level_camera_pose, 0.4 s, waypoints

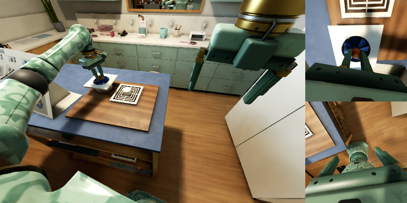R 154 155 179, 0 100 0, 94 0 -35, 110. L -318 341 531, 1 100 0, -43 1 -90, 26. Base. Camera 1263, 0 73 69, 100 0 0
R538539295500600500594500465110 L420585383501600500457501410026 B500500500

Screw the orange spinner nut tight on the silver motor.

L420587383500600499402500478000
